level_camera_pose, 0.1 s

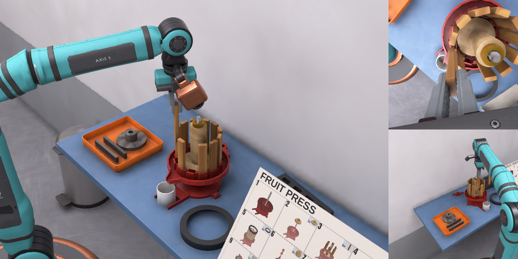R -53 867 1308, 0 100 -1, 98 0 19, 11. Camera 1165, 0 59 81, 100 0 0
R487717577500600499598500519011

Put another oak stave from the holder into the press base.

R486729577501600500598500519000
